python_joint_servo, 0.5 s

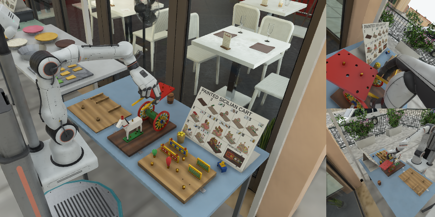R joints -7 -6 110 -60 82 67, 543 -56 195, 6 5 -100, 32 -95 -3, 68, tips 21 22 177, 33 111 178, 9 111 178, -14 60 80, -31 60 72. Torso joints 386. Base. Camera -170 -1114 1048, 50 64 -59, 80 -59 3
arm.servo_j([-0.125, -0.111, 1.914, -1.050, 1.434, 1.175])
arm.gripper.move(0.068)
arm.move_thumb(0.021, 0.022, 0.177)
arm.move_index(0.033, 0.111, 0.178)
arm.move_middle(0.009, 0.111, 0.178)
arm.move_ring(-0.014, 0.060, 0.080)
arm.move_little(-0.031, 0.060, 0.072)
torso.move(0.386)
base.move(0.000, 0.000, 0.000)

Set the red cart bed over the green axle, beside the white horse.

arm.servo_j([-0.103, -0.215, 2.189, -1.084, 1.370, 1.433])
arm.gripper.move(0.053)
arm.move_thumb(0.023, 0.060, 0.169)
arm.move_index(0.032, 0.092, 0.175)
arm.move_middle(0.008, 0.092, 0.173)
arm.move_ring(-0.015, 0.060, 0.079)
arm.move_little(-0.030, 0.060, 0.072)
